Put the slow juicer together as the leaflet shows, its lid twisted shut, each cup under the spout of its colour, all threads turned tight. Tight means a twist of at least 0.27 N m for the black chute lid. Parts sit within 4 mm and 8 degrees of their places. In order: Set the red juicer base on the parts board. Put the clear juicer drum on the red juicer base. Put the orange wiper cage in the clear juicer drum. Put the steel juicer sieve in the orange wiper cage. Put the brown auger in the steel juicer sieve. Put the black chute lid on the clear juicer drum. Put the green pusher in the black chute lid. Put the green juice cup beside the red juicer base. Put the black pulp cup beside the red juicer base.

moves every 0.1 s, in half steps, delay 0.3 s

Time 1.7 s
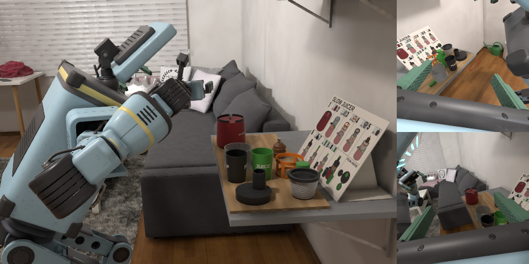C517 R492544527518507598598492482110e432571422 L439558635566528430426539446110e396616694

hold
B503499495
B509498482
B518496465
B527494450
B533492440
B535491434
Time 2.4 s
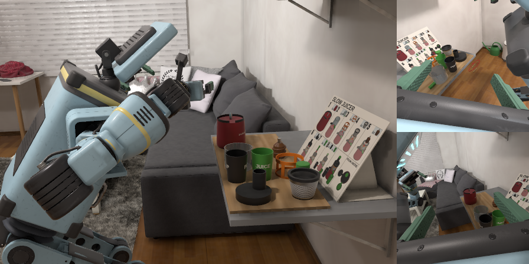C517 R493544523522507597597492479110e431571421 L444557634564528428424539448110e400616694

B535491434
B532492438
B527493448
B520495461
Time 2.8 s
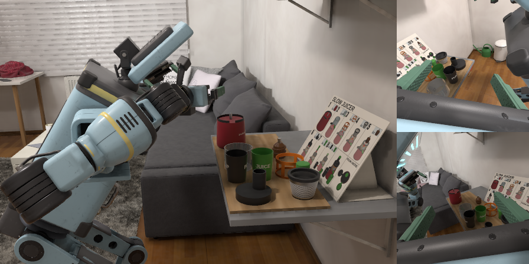C517 R500544507539507592592492461110e421571418 L473558624549528418416539463110e437616692

B512497478
hold
hold
hold
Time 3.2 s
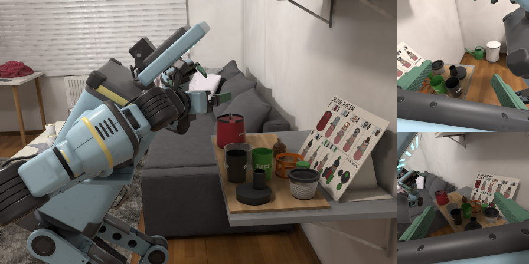C517 R504545493552507585585492449110e411571416 L493558613537528412411539475110e471616684

hold
hold
hold
hold
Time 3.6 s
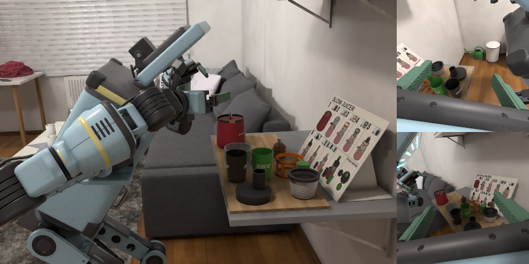C517 R503544492552507585585492448110e410571416 L493558613537528411411539476110e473616683

hold
R500494500 L500494500e492492505
R498482500e496480500 L498482500e483480512
R498470500e496466500 L498470500e477466512
R498460500500500498500e498458498 L498460500e477456512
R500450500e500452498 L500450500500500498500e479446514
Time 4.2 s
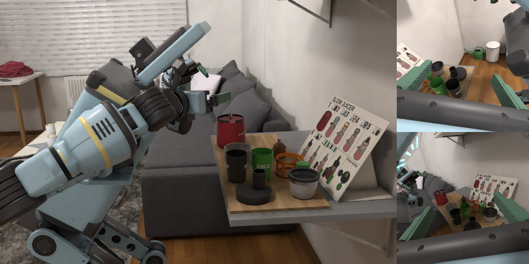C517 R503544492552507585585492448110e410570416 L493557612537528411411539476110e473615684

R500444500e504450498 L500444500e482438518
R498452500e502456498 L500452500e487448511
R498460500e500462498 L500460500e488458505
R500460498e500462498 L500460500e490458503
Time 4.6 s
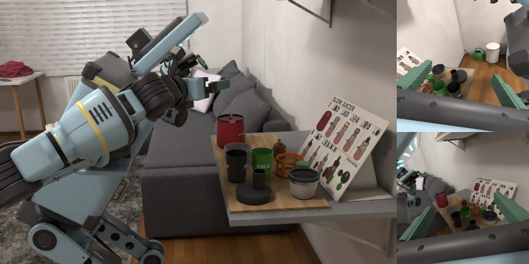C517 R503535492552506585585491448110e410562415 L493548612537528411412540476110e468606687

R500460500e500460498 L500460500e490458503
R500460500e500460498 L500460500e490458503
R500462500e500460498 L500462500e490460501
R500460500e500460498 L498460500e490458501
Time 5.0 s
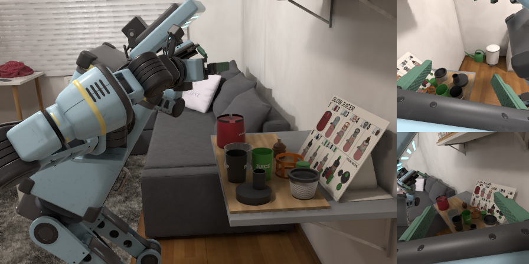C517 R502525492552506585585491448110e410553415 L493538612537528411412540476110e466595689

R500460500e500460498 L498460500e488458501
R500460500e498458498 L500460500e488458501
R498460500e498458498 L500460500e488458499
R500460500e498456496 L500460500e486458499
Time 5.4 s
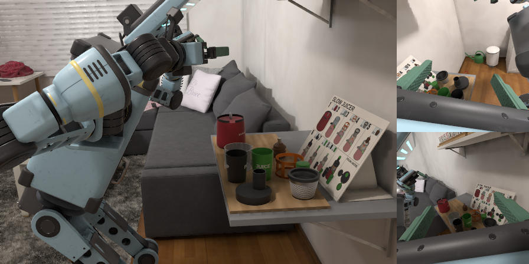C517 R502517492552506585585491448110e410544414 L492530612537528411412540476110e464586689

R502460500e500452496 L500460500e484458499
R502468500e498452496 L502466500e482464498
R504478500e496456496 L504478500e477476492
R504492500500500502500e498472498 L504492500500500502500e482488496
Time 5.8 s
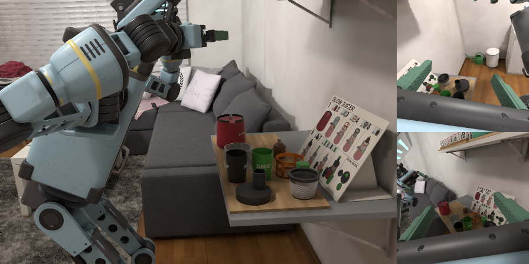C517 R502508492552506585585491448110e410535414 L492521612537528411412540476110e461577690

R504502500 L502500500e490496501
hold
hold
hold
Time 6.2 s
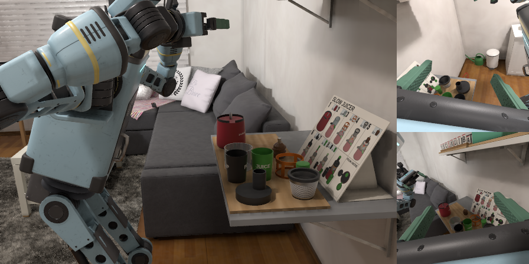C517 R503503492552506585585491448110e410526413 L493516612537528411412540476110e457571688

hold
L500500500 E512500
E535500
E560500
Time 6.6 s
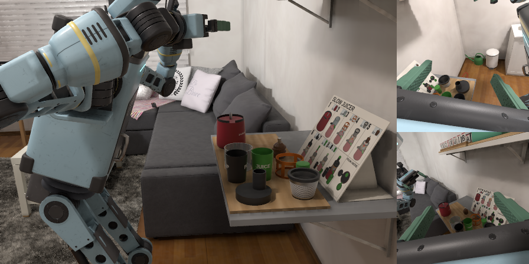C517 R503504492552507585585492449110e410526413 L493516612537528411411539476110e457571689

E570500
E558500
hold
hold
